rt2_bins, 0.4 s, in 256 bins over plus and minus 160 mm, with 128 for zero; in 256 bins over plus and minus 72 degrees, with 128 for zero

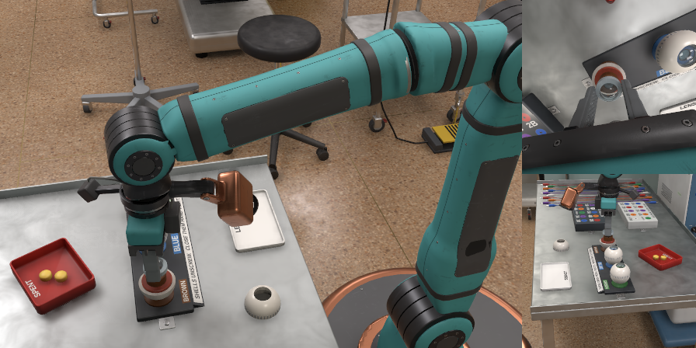R 564 -169 946, 0 0 -100, -53 -85 0, 36. Camera 807 457 1655, -45 -64 -63, -82 57 1

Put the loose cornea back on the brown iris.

0 128 128 119 128 128 128 178
